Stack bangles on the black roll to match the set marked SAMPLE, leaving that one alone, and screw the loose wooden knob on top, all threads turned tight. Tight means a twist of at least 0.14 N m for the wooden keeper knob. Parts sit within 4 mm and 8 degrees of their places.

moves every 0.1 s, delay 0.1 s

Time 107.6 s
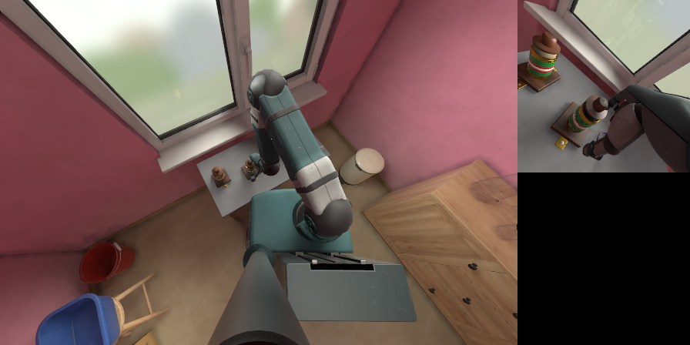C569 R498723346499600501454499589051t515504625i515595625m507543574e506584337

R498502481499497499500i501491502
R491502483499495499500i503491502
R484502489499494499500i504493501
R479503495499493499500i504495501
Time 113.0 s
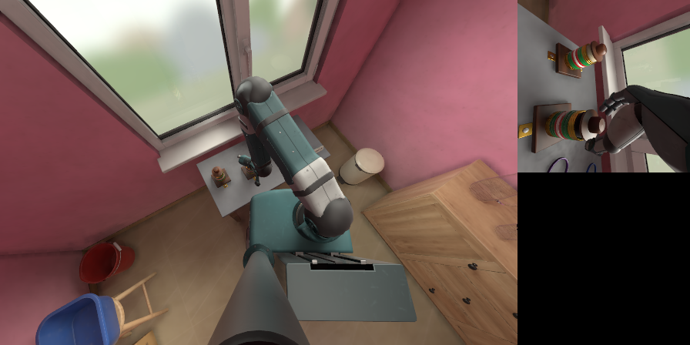C569 R488721352519588543409500540056t515512625i523581625m507584625e498585333

Rt500507500i500495500m500490500
Rt500502500i500496500m500495500
hold
Rt501506498i500495499m500497499
Rt500505500i500495500m500495500
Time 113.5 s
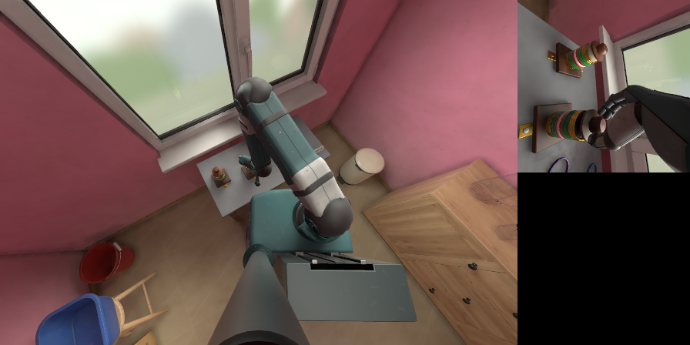C569 R488721352519588543409500540039t515520625i523573625m507574625e498585333

Ri500495500m500495500
Rt500503500i500496500m500496500
Rt500504500i500495500m500495500
Rt500501500i500495500m500495500
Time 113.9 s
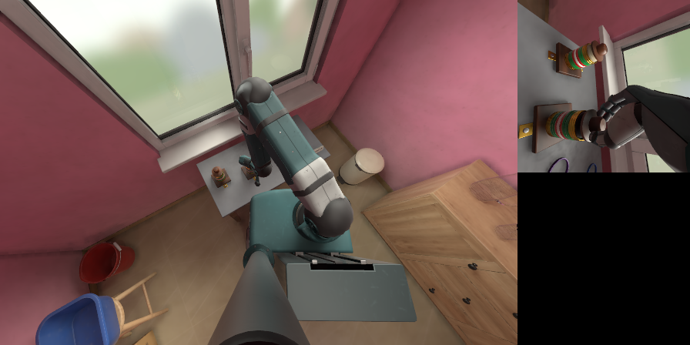C569 R488721352519588543409500540029t515524625i523567625m507569625e498585333

Ri500501500m500495500
Rt500506499i500497499m500498499
Rt501519495i499492498m499493497
Rt502525492i499488497m499491496
Rm499490496
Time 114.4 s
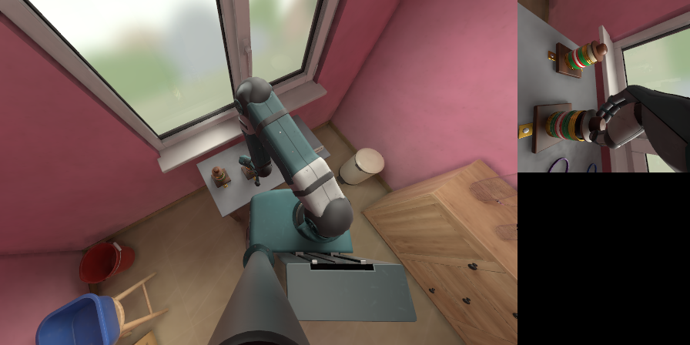C569 R488721352519588543409500540025t515525625i524566625m507565625e498585333

Ri498488497m500490496
Rt502524492i498487496m500489496
Rt502527490i498486495m500488495
R500500500t502528490i498485495m499487495
R500500500500501500500t503531488i497484495m499486494
R500499501496505502500t503532488
R500499502492509504500i497484494
R500499503490512505500
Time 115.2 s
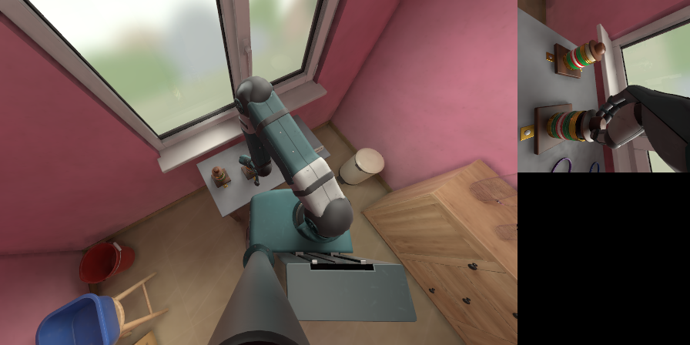C569 R488721352519590538411500545022t515527624i524564625m506564625e499585333

R501499503490513506500
R501499503491514506500
R502499503491514507500t507533487i498486495
R502499503492514507500
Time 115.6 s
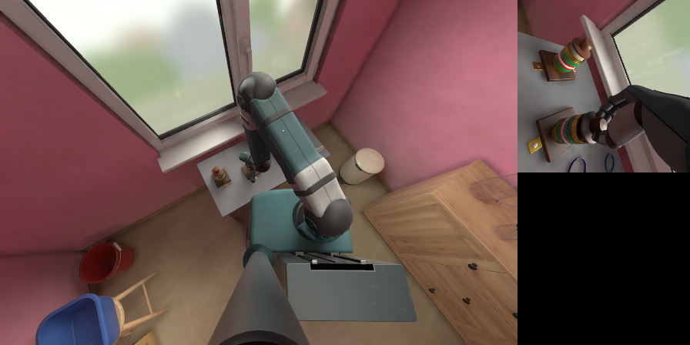C569 R488721353516596522420500561021t511527624i524563625m506564625e500582333

R502499503492514507500
R502499502492515507500t511532487
R502499502493515507500
R503499502494515508500t514532487m500486494
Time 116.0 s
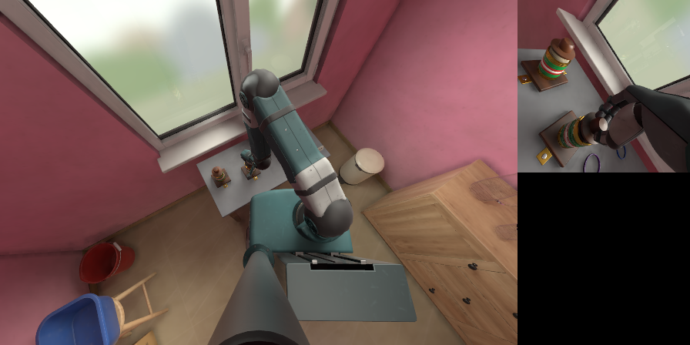C569 R488721353509599508435500576020t508528624i525562625m505564625e502581333

R503499502494515508500
R503499502494515508500t517531488i496486495
R503499502495515508500
R504500502495515509500t520531488m499484494
